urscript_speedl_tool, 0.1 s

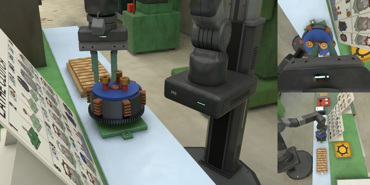R -82 289 695, 0 100 0, -100 0 -10, 31. Base. Camera 429, 0 43 90, 100 0 0

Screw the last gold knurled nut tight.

speedl(in_tool([-0.001, 0.003, 0.004, 0.02, 0.01, -2.27]), a=5)
rq_move(184)
set_base([0.000, 0.000, 0.00])
